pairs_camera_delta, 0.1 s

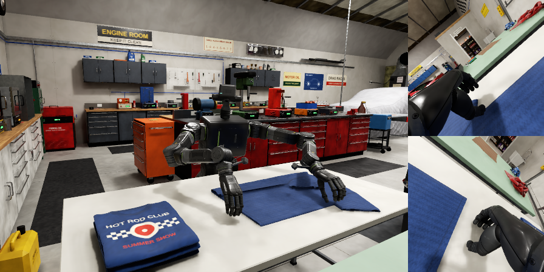R 119 292 1018, -3 98 21, 34 21 -92, 44, tips 15 17 124, 21 76 126, 4 76 125, -13 77 122, -27 79 109. L 553 273 1104, 10 94 -32, -21 33 92, 45, tips 15 -17 124, 21 -77 125, 4 -77 126, -12 -77 122, -27 -79 109. Base. Camera 1287, 1 -99 -16

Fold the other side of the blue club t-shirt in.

R: position x=+0 y=-1 z=+0 grip=+1 thumb thumb_x=+0 thumb_y=-1 thumb_z=+0 index index_x=+0 index_y=+0 index_z=+0 middle middle_x=+0 middle_y=+1 middle_z=+0 little little_x=+0 little_y=+0 little_z=+0 | L: position x=+0 y=-1 z=+0 rotation rx=-0.1 ry=+0.0 rz=-0.1 thumb thumb_x=+0 thumb_y=+0 thumb_z=+0 index index_x=+0 index_y=-1 index_z=+0 middle middle_x=+0 middle_y=+0 middle_z=+0 ring ring_x=+0 ring_y=+0 ring_z=+0 little little_x=+0 little_y=+0 little_z=+0 | base forward=+33 left=+7 turn_left=-2.0
